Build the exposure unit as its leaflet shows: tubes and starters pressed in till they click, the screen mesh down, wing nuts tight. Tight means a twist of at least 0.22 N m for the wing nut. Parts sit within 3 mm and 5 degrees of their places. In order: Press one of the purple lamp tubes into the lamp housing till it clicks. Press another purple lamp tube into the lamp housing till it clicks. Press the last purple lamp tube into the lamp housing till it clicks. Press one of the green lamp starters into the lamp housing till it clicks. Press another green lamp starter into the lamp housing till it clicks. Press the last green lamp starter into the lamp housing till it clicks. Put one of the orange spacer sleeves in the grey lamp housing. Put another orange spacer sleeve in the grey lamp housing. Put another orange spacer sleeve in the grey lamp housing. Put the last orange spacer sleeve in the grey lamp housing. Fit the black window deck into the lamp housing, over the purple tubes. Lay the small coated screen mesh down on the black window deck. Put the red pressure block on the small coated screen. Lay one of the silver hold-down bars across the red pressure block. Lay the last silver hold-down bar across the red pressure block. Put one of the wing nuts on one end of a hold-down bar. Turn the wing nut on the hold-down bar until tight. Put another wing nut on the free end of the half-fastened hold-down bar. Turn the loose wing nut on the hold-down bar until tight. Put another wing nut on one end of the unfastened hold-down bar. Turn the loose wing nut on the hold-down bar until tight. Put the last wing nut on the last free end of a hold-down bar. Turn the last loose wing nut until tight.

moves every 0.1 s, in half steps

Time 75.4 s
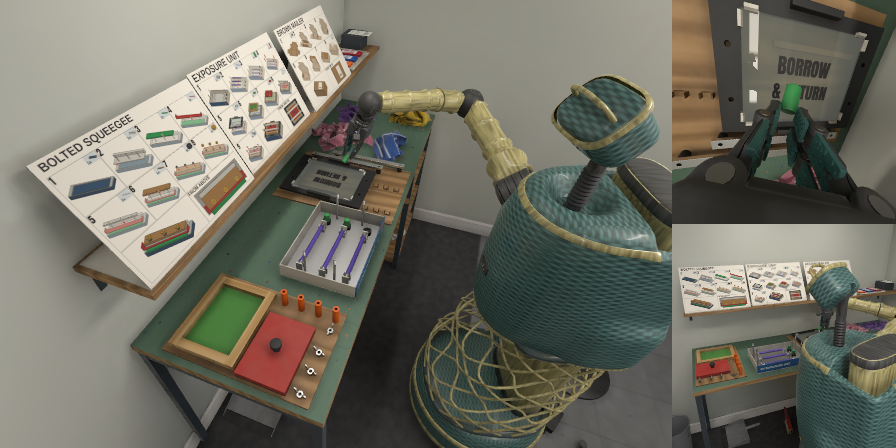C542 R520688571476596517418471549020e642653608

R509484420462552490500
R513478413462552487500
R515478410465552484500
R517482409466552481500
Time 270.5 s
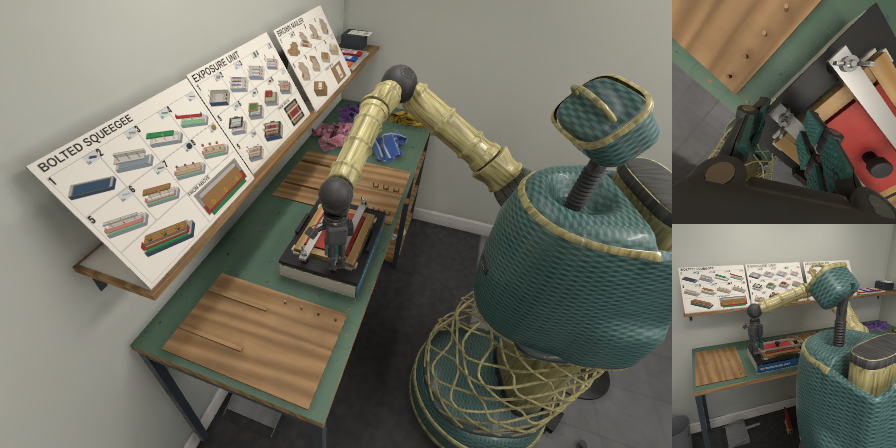C542 R502692430501600499486501599046e553606535

R500500500500500500460
R500498500500500500460e499504503
R500498500500500500460e498504501
R500500500500500500475e500502500
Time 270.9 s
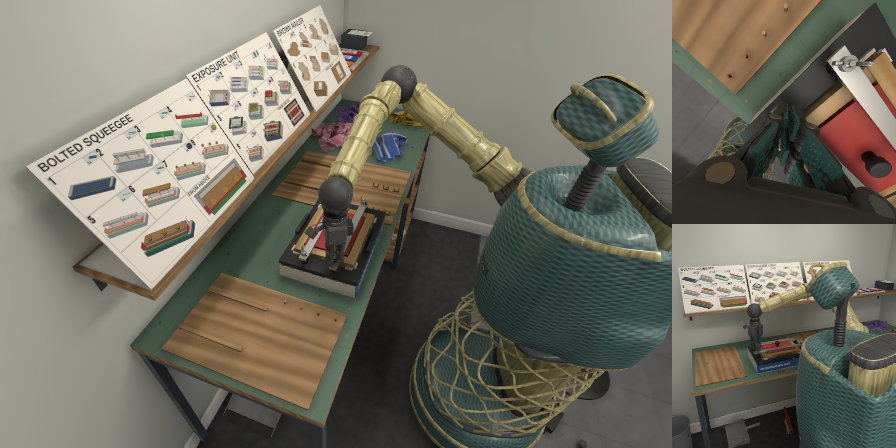C542 R502692430501600499486501599004e553607536

Re499500498
hold
R502500499500514500500
R502500499500542500500e506484490
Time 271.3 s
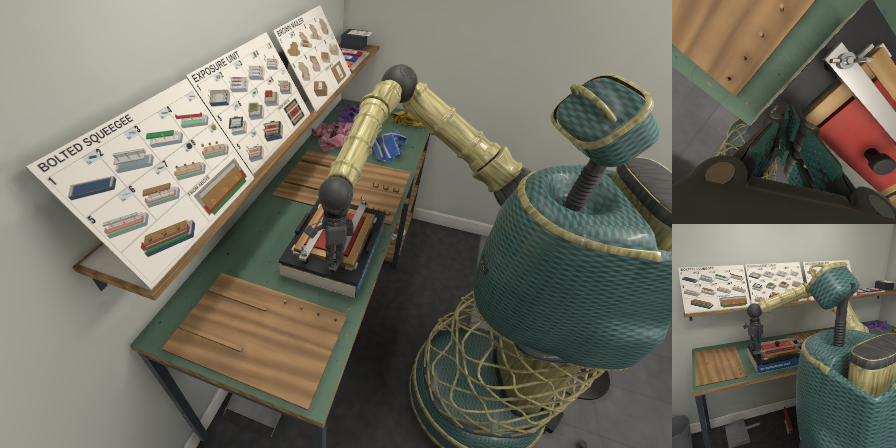C542 R502692430501600499495501600003e553606535

R502500499502562499500
R502500499502568499500e510472484
R502500499500570500500
R502500499500572500500e513470482
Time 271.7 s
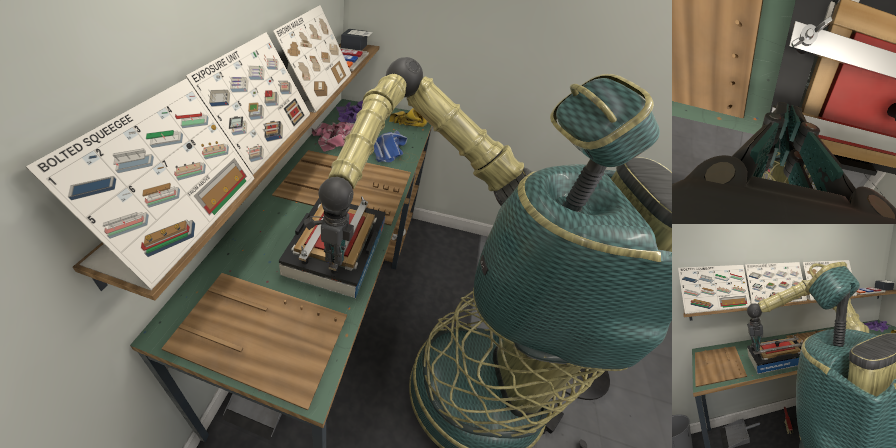C542 R502692430500600499545501589003e556600532

R502500499502566499500
R501500497502556499500e509476482
R501500497500544500500
R501500497500530500500
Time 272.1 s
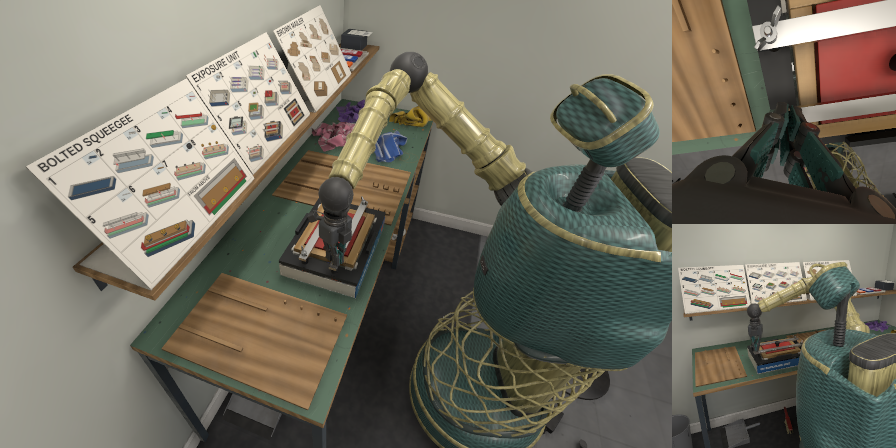C542 R502692430500600499574500567003e558594529

R501500497500518500500
hold
hold
R501500497500504500519
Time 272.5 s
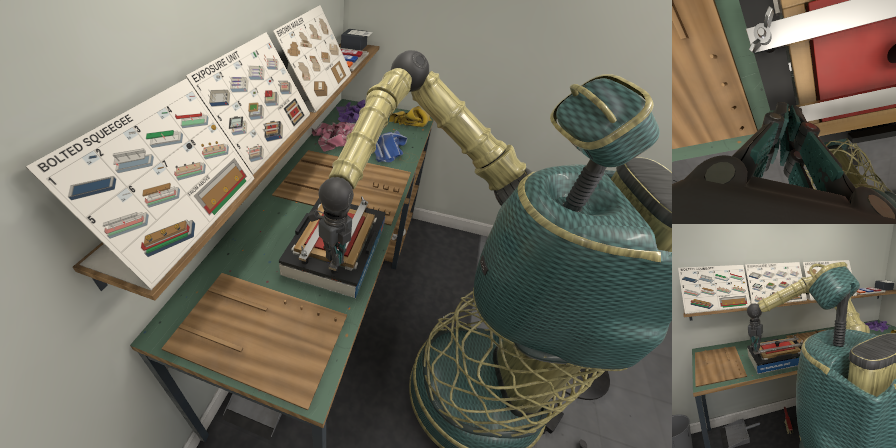C542 R502692430500600500577500564003e558593528

hold
R500500500
hold
R500496500
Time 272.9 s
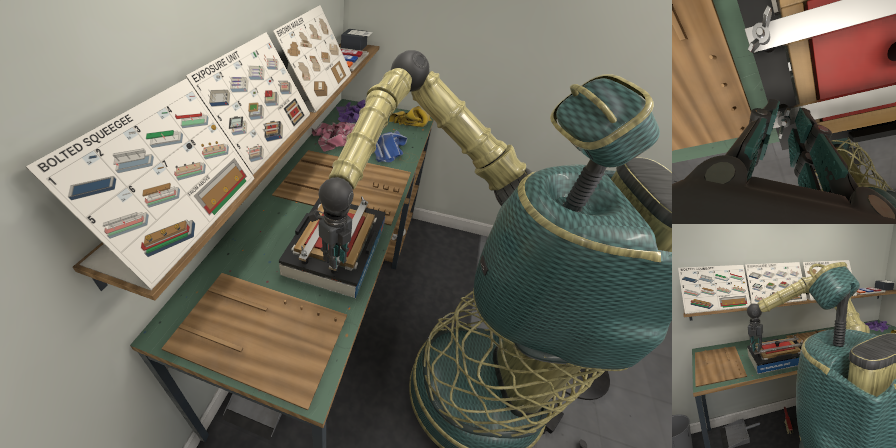C542 R503692430500600499578500563025e558593528

R499480498
R502458499e512490505
R517436494e521480507
R534424488500500500540e530468503
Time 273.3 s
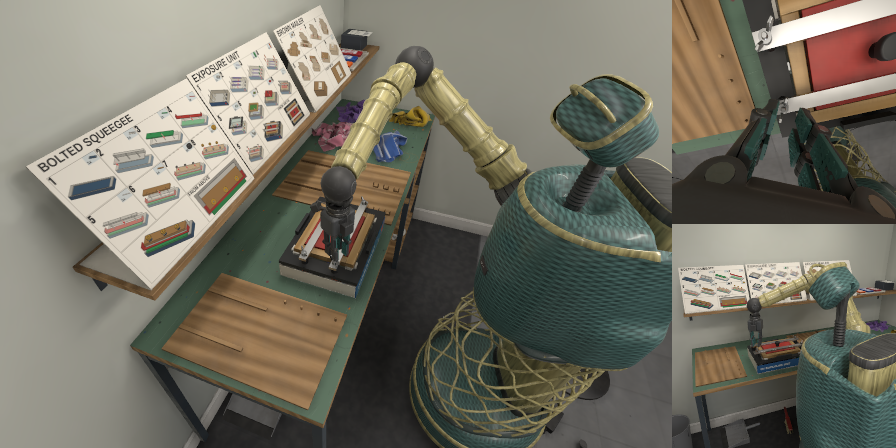C542 R505682429500600499578500563025e561590529

R555424477500500500540e538458499
R572430469500500500540e540456496
R573438472502500499540e538460495
R566446476502500499540e533466495
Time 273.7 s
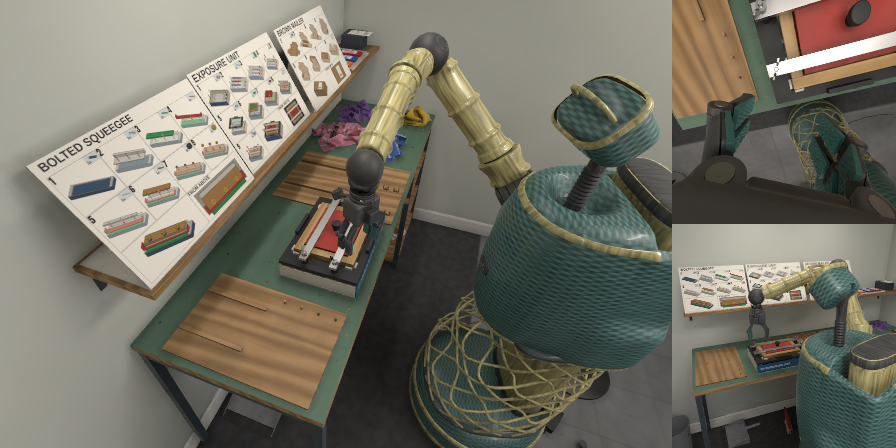C542 R520667424500600500578500563092e570581528

R548460480500500500531e524476495
R533472486
R521482492
R514488493
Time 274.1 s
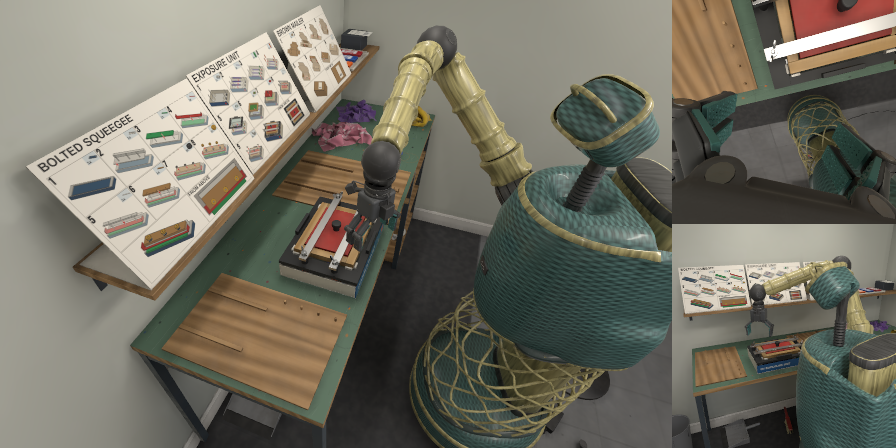C542 R527661421499600500578501563112e575576528

R511492495
R507494496
R504496498
R502498499
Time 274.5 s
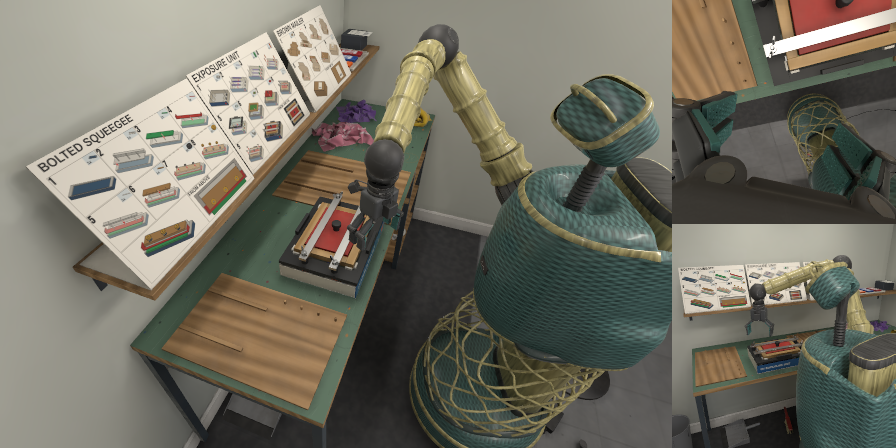C542 R528660420500600500578500563112e576576527

hold
hold
hold
hold
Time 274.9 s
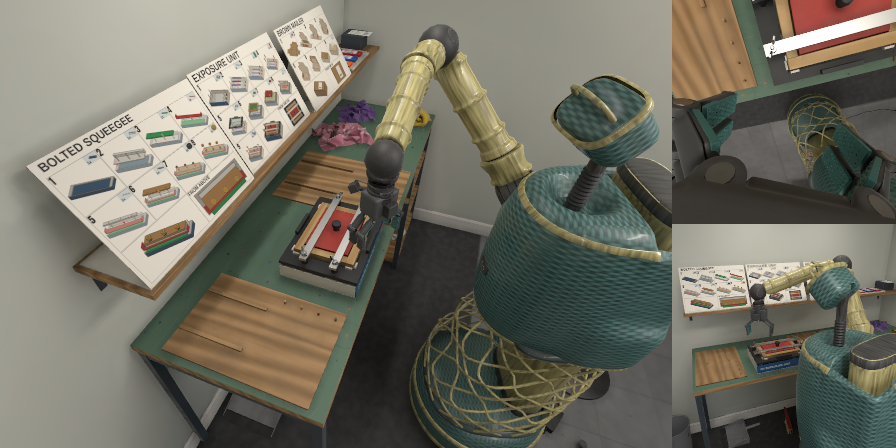C542 R528660420500600500578500563112e576575527

hold
hold
hold
hold
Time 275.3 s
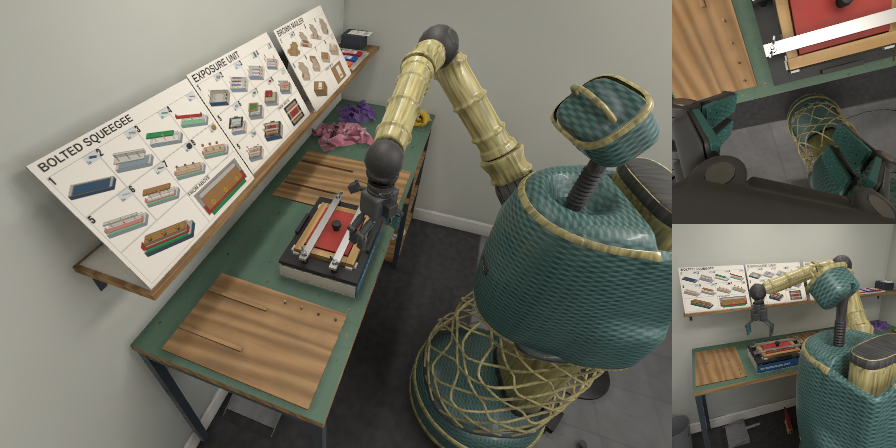C542 R528660420500600500578500563112e576575527

done
